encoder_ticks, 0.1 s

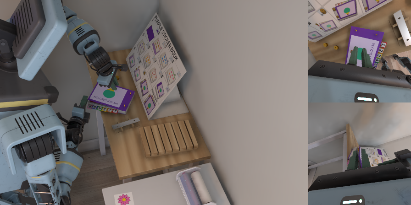R joints 20 12 -51 112 -26 -10 125, 378 100 863, 67 74 3, 5 -8 100, 12. L joints 123 20 -107 106 -106 75 36, 507 54 927, 33 4 -94, -75 -59 -29, 13. Torso joints 431. Base. Camera -68 -1040 2154, 40 55 -73, 83 -55 4
2271,2182,1467,3322,1747,1937,3474,12,3444,2273,827,3249,842,2902,2460,13,431,0,0,2048

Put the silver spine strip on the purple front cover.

2235,2177,1453,3361,1727,1915,3456,12,3422,2197,857,3253,833,2921,2732,13,431,0,0,2048
